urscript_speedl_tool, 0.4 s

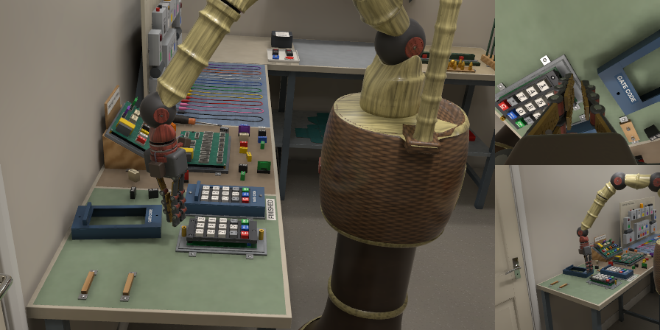R -147 724 1160, 12 99 -1, -88 11 45, 13. Base. Camera 797, 2 44 90, 100 -5 0

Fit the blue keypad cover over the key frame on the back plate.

speedl(in_tool([0.049, 0.218, -0.026, -0.12, 0.13, 1.43]), a=5)
rq_move(120)
set_base([0.000, 0.000, 0.000])
